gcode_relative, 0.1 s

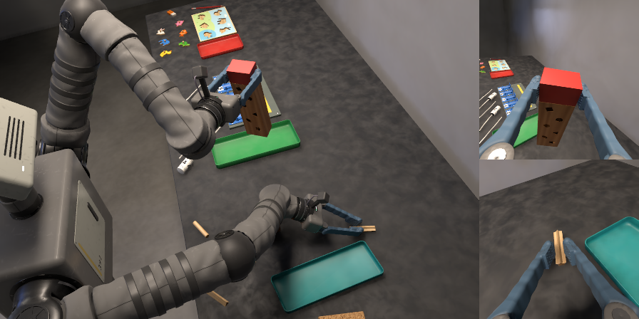R 743 32 22, 83 -23 -50, -27 -96 0, 15. L 522 224 476, 58 81 -12, 81 -58 0, 59. Camera 427 -658 1094, 4 70 -71, 97 -20 -15

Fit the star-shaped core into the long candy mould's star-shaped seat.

T1 G91 G1 X-0.4 Y-0.4 Z8.9 A0.1 B0.2 C0.2 S0.3
T2 G91 G1 X5.0 Y-9.8 Z3.2 A-0.7 B-0.5 C-0.8 S49.3
